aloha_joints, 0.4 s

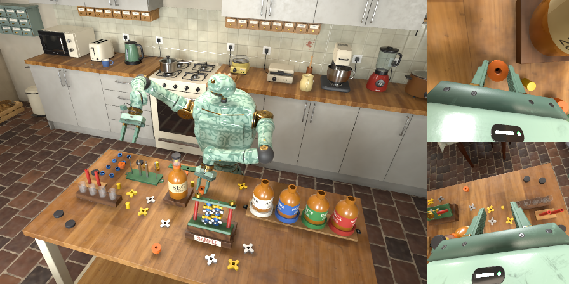R joints -9 130 37 98 120 -65 -127, 612 -349 362, 68 0 -73, 1 -100 1, 54. L joints 100 14 -101 108 -147 91 57, 494 -17 27, 37 -11 -92, -27 -96 0, 40. Torso joints 222. Base. Camera 1619 345 1106, -81 -22 -54, -27 96 2
[1.740, 0.245, -1.761, 1.883, -2.564, 1.590, 0.989, 0.36, -0.163, 2.267, 0.649, 1.713, 2.101, -1.131, -2.210, 0.49, 0.222, 0.000, 0.000, 0.000]

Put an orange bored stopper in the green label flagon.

[1.759, 0.247, -1.748, 1.891, -2.545, 1.604, 0.980, 0.27, -0.163, 2.267, 0.649, 1.713, 2.101, -1.131, -2.210, 0.49, 0.222, 0.000, 0.000, 0.000]
